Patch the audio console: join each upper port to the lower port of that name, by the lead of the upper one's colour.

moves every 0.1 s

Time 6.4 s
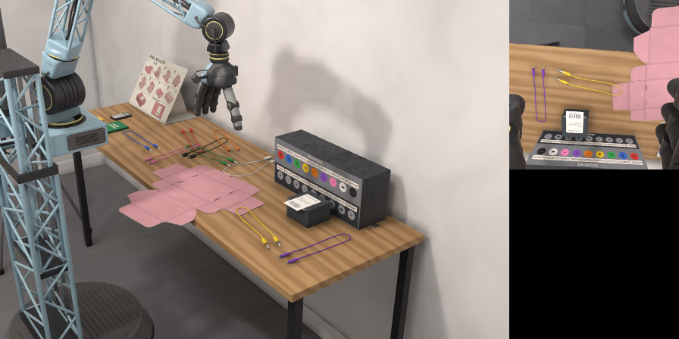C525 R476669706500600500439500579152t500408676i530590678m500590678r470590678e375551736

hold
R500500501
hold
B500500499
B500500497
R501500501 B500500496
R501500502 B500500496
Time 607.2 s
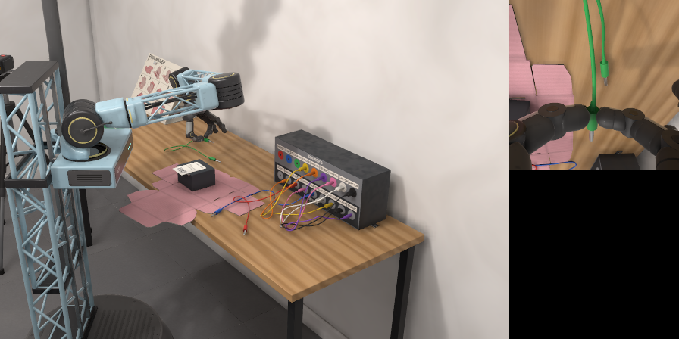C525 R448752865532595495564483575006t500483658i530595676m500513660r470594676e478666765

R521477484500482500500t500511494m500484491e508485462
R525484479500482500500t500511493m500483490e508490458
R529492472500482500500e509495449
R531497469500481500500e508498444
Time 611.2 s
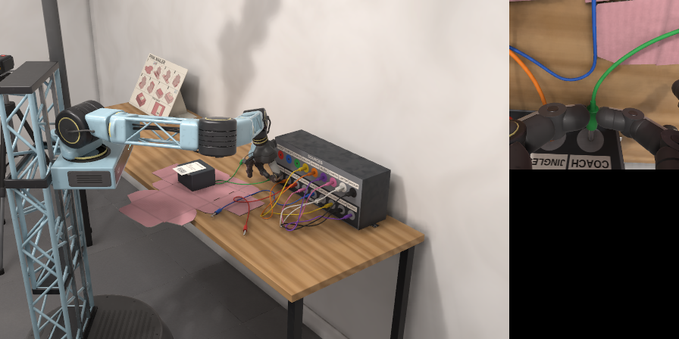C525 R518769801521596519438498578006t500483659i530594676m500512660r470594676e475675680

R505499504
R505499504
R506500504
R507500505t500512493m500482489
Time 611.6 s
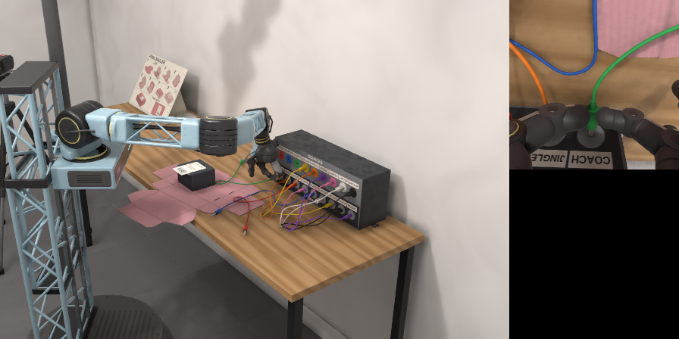C525 R519769803520596518438498578005t500483659i530594676m500512660r470594676e476675682

R507500504t500514491m500480487
R505502504t500512493i500501500m500486492r500501500
Rt500511494i500503499m500486492r500503499
Rt500510495i500501500m500487493r500501500
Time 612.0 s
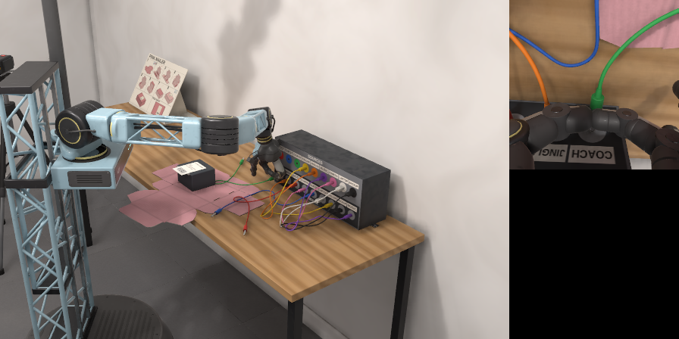C525 R522769804521596519438498578000t500488656i530595676m500505656r470595676e477675683

Rt500509496i500498501m500489495r500498500
Rt500508496i500498501r500498501
Rt500509495i500501500m500488494r500501499
Rt500508495i500504498m500489494r500504498
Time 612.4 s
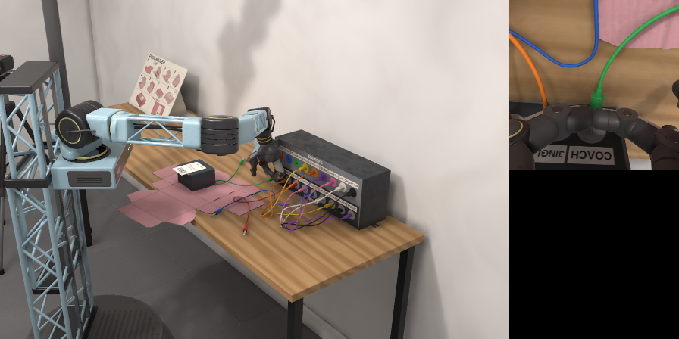C525 R521769804521596519438498578000t500488657i530595676m500506657r470595676e477675683

Rt500507496i500506497m500491495r500506497
Rt500500498i500515492m500500499r500514492
Rt500491500i500519488m500511502r500520488
Rt500489501i500518488m500515503
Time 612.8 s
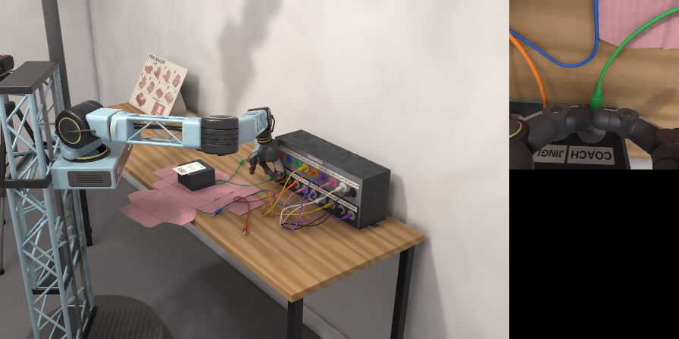C525 R521769804521596519438498578000t500486657i530609669m500508657r470608669e477675683

Ri500513490r500514490
Ri500510492m500509502r500510492
Rm500503501
Rt500499500
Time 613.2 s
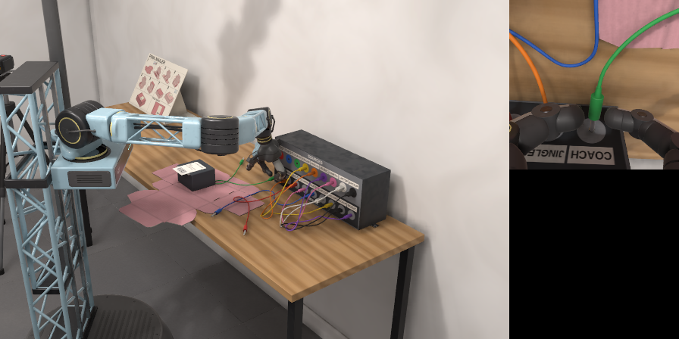C525 R522769804521596519438498578020t500477658i530624658m500521660r470623658e477675683

Ri500501499
hold
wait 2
R499500499499499499500
R497501498498499498500
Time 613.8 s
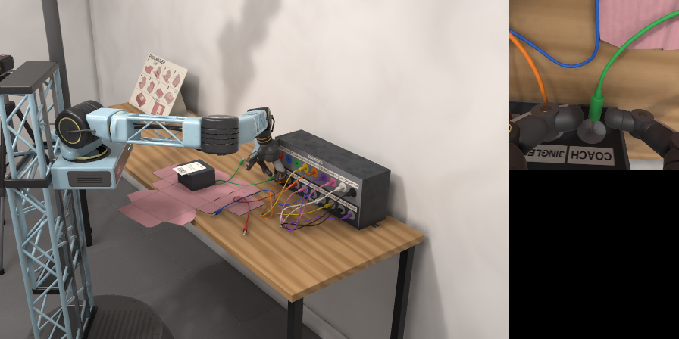C525 R521769804521596518437499578021t500477658i530625657m500521660r470624657e477675683

R494502497496498497500e501496503
R492504495494498497500e502494506
R491504495493497496500e502490507
R491504495493497495500e502489508
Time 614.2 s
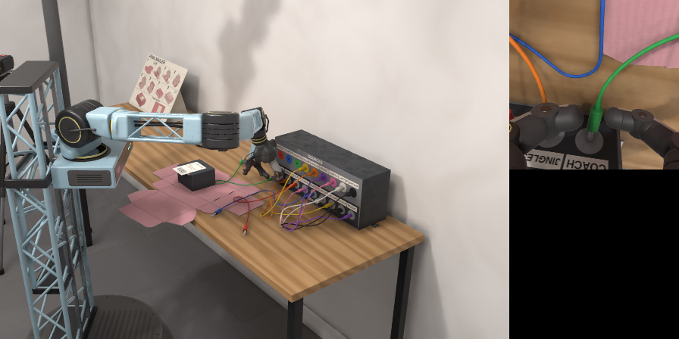C525 R518770802526596511435509575021t500477658i530625657m500521660r470624657e477672685

R492503496494498496500e502492508
R495502497495499497500e502494507
R497501498
hold
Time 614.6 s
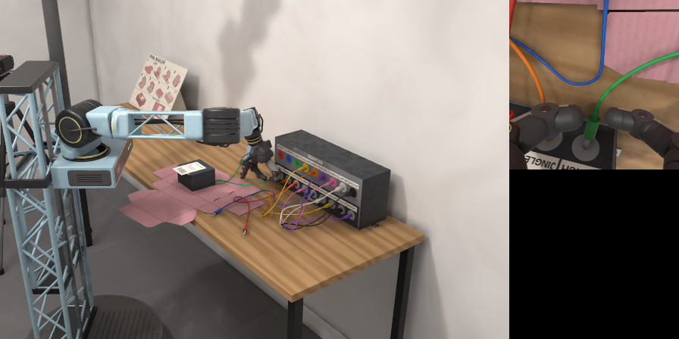C525 R516771801529595506434516573021t500477658i530625657m500521660r470624657e478670688

hold
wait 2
R499501501
R499502501t500502501m500498500
R499503501t500505501m500495500
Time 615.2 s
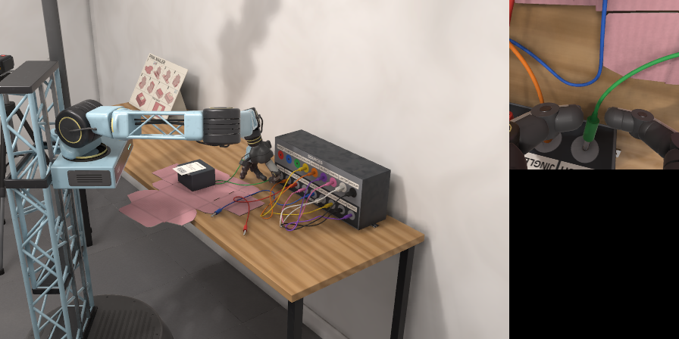C525 R516772801529595506434515574021t500477658i530625657m500521660r470624657e478670688

R499502501t500505500m500495500
Rt500505500m500495500
Rt500504500m500495500
R500500500m500495500
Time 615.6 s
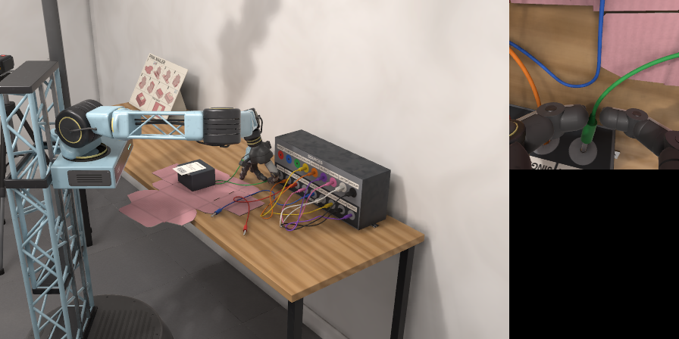C525 R516772801529595506434515574009t500482658i530625657m500515660r470624657e478670689

Rt500504500m500495500
Rt500504500m500495500
Rt500500499m500494499
R501498499t500506496i500497502m500490494r500498502
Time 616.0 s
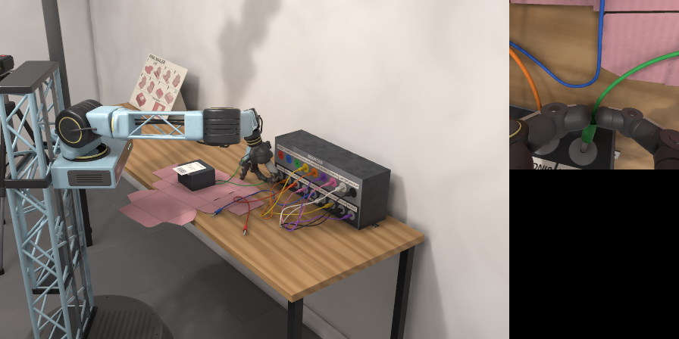C525 R516772801529595506434515574003t500485659i530625657m500511661r470624657e478670689

R502497499500499500500t500513492i500494505m500480487r500493506
R503497500t500519488i500493506m500474481
R503498502t500520487i500492506m500473480r500492506
R503499504i500492506m500475482r500492506
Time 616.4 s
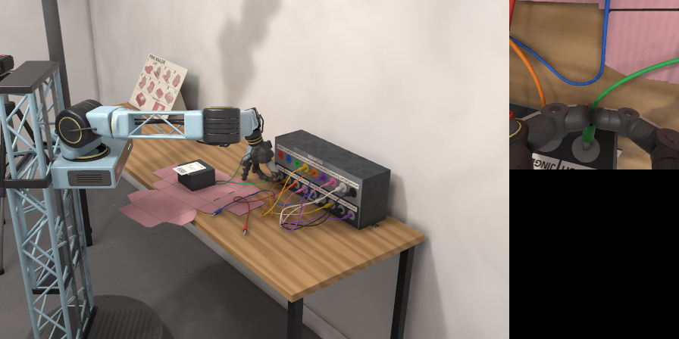C525 R517772801529595506434515573000t500485659i530618663m500507658r470617663e478670688

R504500504t500517489i500492506m500477485r500492506
R504500505t500515490i500492505m500480487r500492505
R505499506t500513492i500492505m500483490r500493505
R506499506t500511494i500495503m500487493r500496502
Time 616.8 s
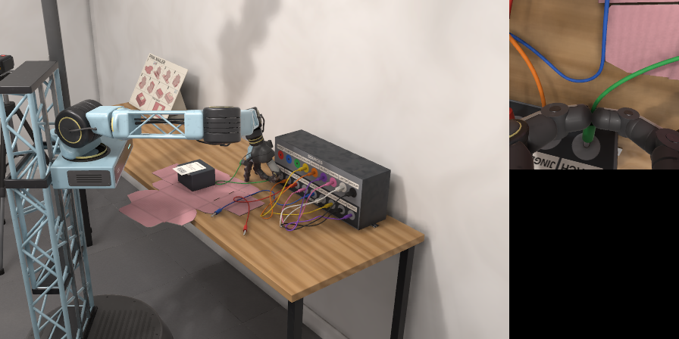C525 R517771802529595506434515573000t500486659i530609669m500507658r470609669e478669690

R504500505
R503501504t500508495i500502499m500491495r500501499
Rt500507496i500504498m500493497r500504498e501505501
Rt500504497i500506496m500496499r500506496
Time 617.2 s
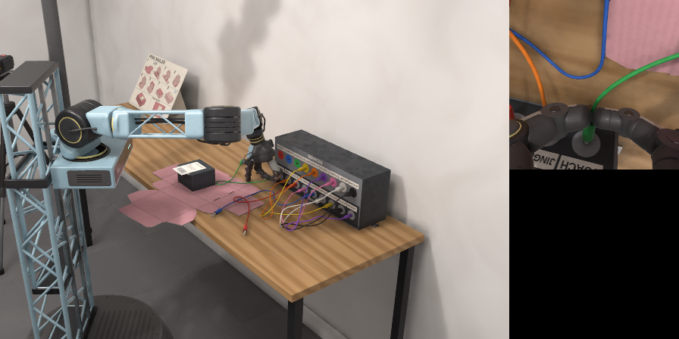C525 R518771802529595506434515573000t500485659i530608670m500508659r470608670e479670690

Ri500506495r500506496
Rt500505497i500506496m500495498r500505496
R503501504t500506497i500504497m500494498
R505501504m500493498
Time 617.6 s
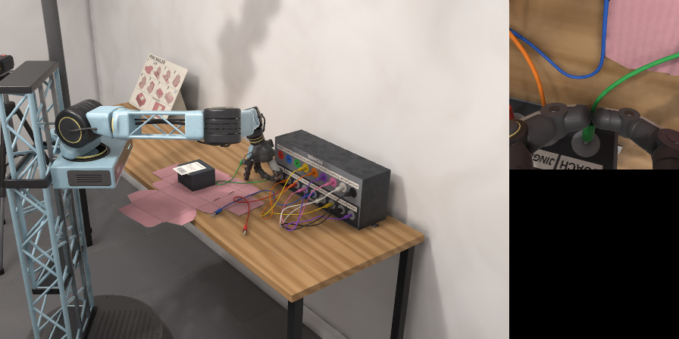C525 R518771802529595506434515573000t500485659i530614665m500508659r470613666e479670690

R506501506
R508501507t500507496i500499501m500492497
R510501508t500508496m500491496r500499501
R510501509
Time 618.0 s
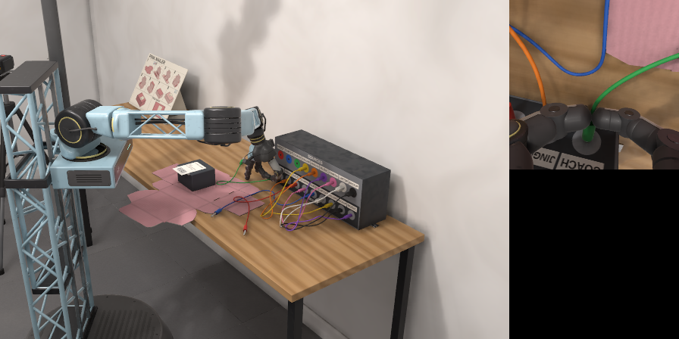C525 R520771803530595506434516573000t500485659i530614665m500508658r470614665e479670691

R507502507t500509495i500498501m500490495r500498502
R506502505
Rt500510495i500498501m500489495r500498502
hold
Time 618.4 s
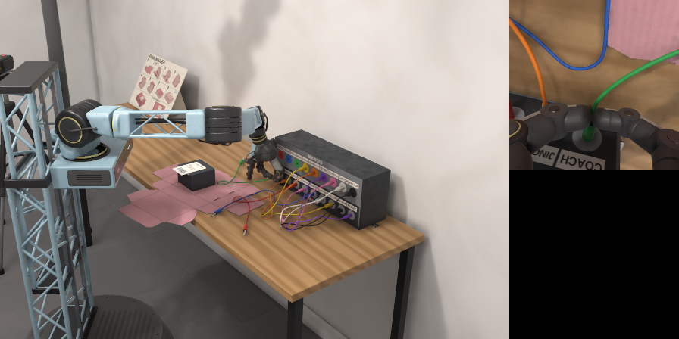C525 R521771804529595506434515573000t500485658i530612666m500508658r470613667e479670692

Rt500510494i500498502m500487494
Rt500511494r500500499
Ri500497502m500486493r500501499
R505502505t500512494m500485493r500500499
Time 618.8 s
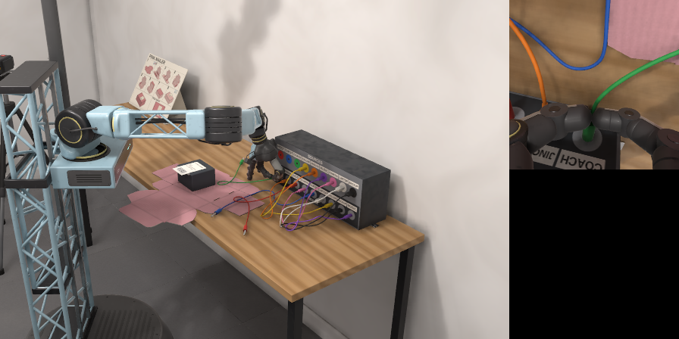C525 R521771804529595506434516574000t500485658i530610668m500508658r470612667e479670692

Rt500512493m500485492r500496502
R506502506t500513493i500498501m500484492r500495503
hold
Ri500498501m500483491r500497502
Rt500514492i500498501m500482490
Ri500498501m500481490r500498502
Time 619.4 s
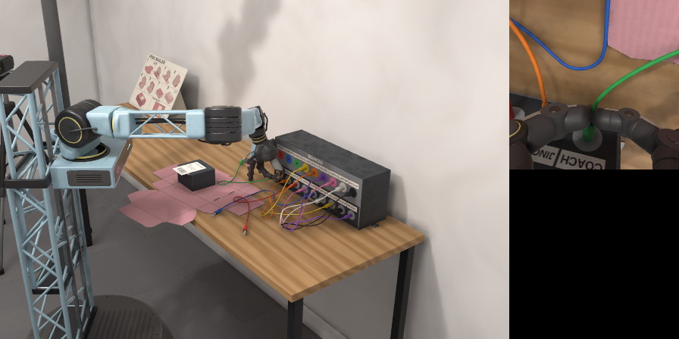C525 R521771804529595506434516574000t500485658i530606670m500508658r470607670e479670692

hold
Rt500515491i500498502m500480489r500497502
R505501505i500497502m500480488r500498501
R502501503r500500499
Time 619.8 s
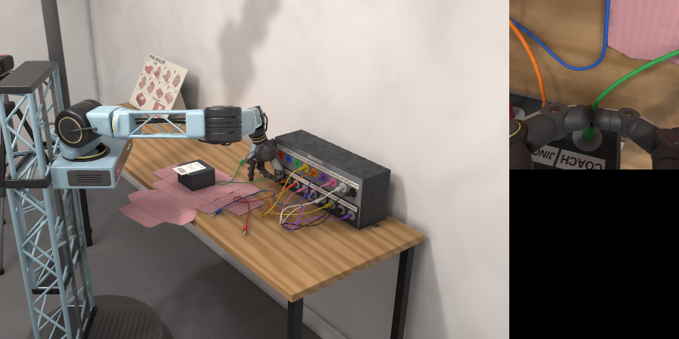C525 R521771804530595506434516574000t500485658i530604672m500507658r470604672e479670692

R501501502t500510493i500504498m500487492r500506496
R499501501t500500498i500506497m500501499r500515490e500503499
R499501501t500493500i500516489m500512502r500518487
Rt500492500i500517487m500514502r500514489
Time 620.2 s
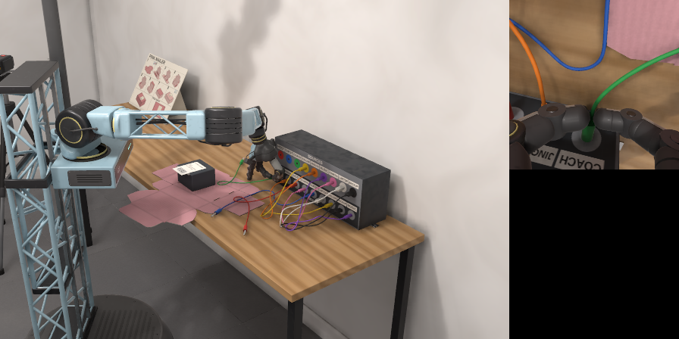C525 R520771804529595507434515573007t500482658i530614666m500512658r470619662e479671692

Rt500492501m500514503r500508493
R500500500t500494500m500506501
R499499499t500498500m500501501
R498498498t500501500m500499500
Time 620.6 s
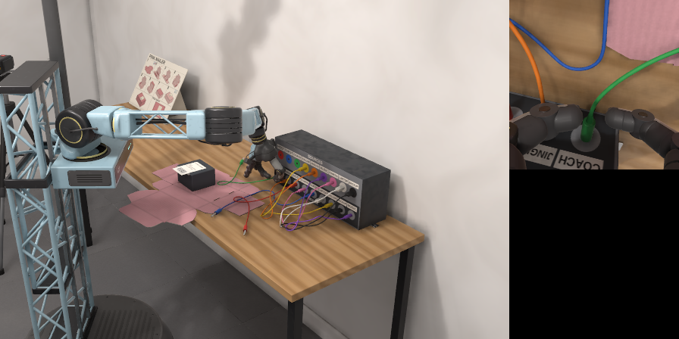C525 R520771804529595506433515573022t500476658i530624657m500522660r470624657e479671692

R498497498t500501500
R498496498
hold
hold
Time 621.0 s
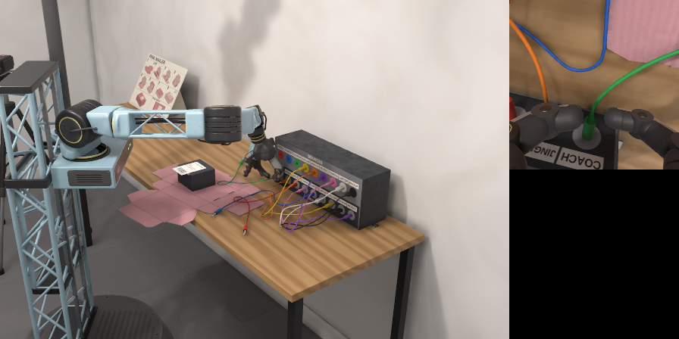C525 R520770804529595506433516573021t500477658i530625657m500521660r470624657e479669691

hold
R499497500
R497494499
R494489498
R490485498e497491494
